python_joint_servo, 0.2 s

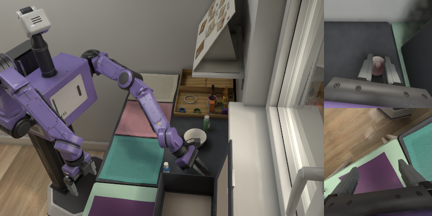R joints 170 0 -7 119 18 -59 8, 427 -285 889, 0 0 -100, 0 100 0, 94. L joints 97 -11 46 34 -73 -51 -104, 774 15 793, 69 6 -72, 10 -100 1, 26. Torso joints 591. Base. Camera 1075 -710 1829, -41 63 -66, 87 49 -7
right.servo_j([2.960, -0.008, -0.118, 2.076, 0.315, -1.035, 0.139])
right.gripper.move(0.094)
left.servo_j([1.695, -0.187, 0.803, 0.591, -1.278, -0.897, -1.811])
left.gripper.move(0.026)
torso.move(0.591)
base.move(0.000, 0.000, 0.000)

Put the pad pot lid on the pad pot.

left.servo_j([1.691, -0.190, 0.801, 0.586, -1.279, -0.894, -1.812])
base.move(0.000, 0.000, 0.001)
